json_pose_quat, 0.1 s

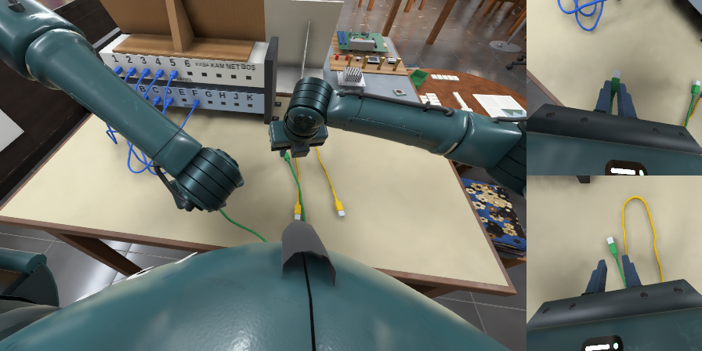R 500 0 59, 39 9 -92, 27 -96 2, 28. L 358 166 74, 48 33 -81, 56 -83 0, 13. Base. Head 8 52. Camera 104 10 461, 61 9 -79, 14 -99 0
{"right": {"position": [0.500, 0.000, 0.059], "rotation": [0.018, -0.970, -0.136, -0.202], "gripper": 0.028}, "left": {"position": [0.358, 0.166, 0.074], "rotation": [0.091, -0.909, -0.280, -0.294], "gripper": 0.013}, "base": [0.000, 0.000, 0.000], "head": [0.140, 0.908]}

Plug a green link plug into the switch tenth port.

{"right": {"position": [0.505, 0.000, 0.050], "rotation": [0.031, -0.959, -0.155, -0.236], "gripper": 0.022}, "left": {"gripper": 0.000}}
